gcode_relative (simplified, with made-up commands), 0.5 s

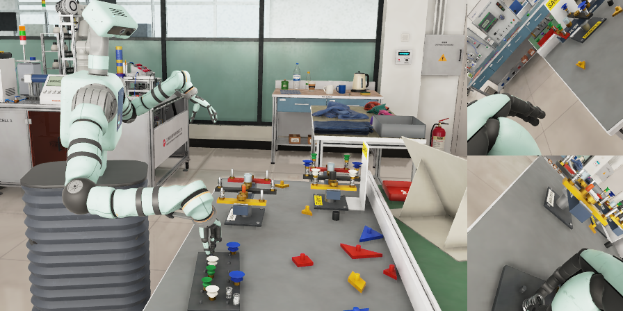R 357 -463 832, 0 0 -100, 58 81 0, 2, tips 13 28 105, 13 50 106, 6 37 59. L 400 411 1038, 0 0 -100, -98 17 0, 81, tips 13 10 103, 18 -89 104, 3 -90 105. Base. Camera 252 -1683 1382, 13 96 -23, 99 -13 1

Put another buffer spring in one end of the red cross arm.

T1 G91 G1 X-7.4 Y58.4 Z60.4 A0.0 B0.0 C0.0 S0.0
T1 M100 (middle) 0.0 0.1 -2.8
